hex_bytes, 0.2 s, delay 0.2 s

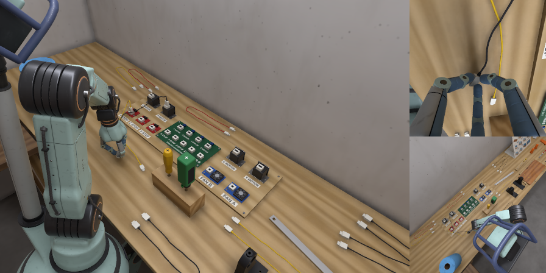R -297 775 724, 3 100 1, 99 -3 12, 14, tips 0 -17 147, 10 7 146, -13 8 147. Base. Camera 1679, 3 69 73, 100 -4 0

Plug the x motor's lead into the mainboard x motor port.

7F67FB80A800800800FFE800800800800800800800800800800800800
